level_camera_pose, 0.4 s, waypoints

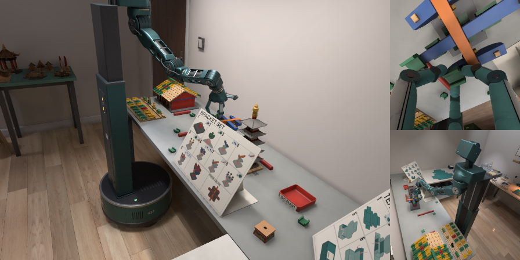R 145 559 1287, -1 100 6, -64 4 -76, 31, tips 0 -25 152, 19 11 152, -21 12 152. Base. Camera 729, 2 45 89, 100 -5 0
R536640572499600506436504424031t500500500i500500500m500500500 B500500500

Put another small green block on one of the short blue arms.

R536640572499600507436504424027m500499500
